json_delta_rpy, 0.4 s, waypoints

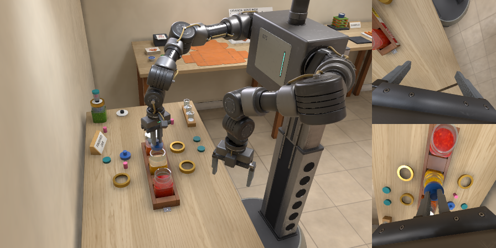R 601 -16 1043, 1 1 -100, 94 33 1, 17. L 430 310 1093, 0 0 -100, -68 73 0, 110. Base. Camera 838 982 1832, -28 -77 -57, -94 33 1

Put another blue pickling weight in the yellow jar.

{"right": {"position": {"x": -1.7, "y": -4.7, "z": -40.0}, "rotation": {"roll": 0.1, "pitch": 0.0, "yaw": 0.0}, "grip": 0.10}, "left": {"position": {"x": 0.5, "y": 0.1, "z": -0.2}, "rotation": {"roll": -0.1, "pitch": 0.0, "yaw": -0.1}}, "base": {"forward": 0.9, "left": 0.0, "turn_left": 0.0}}
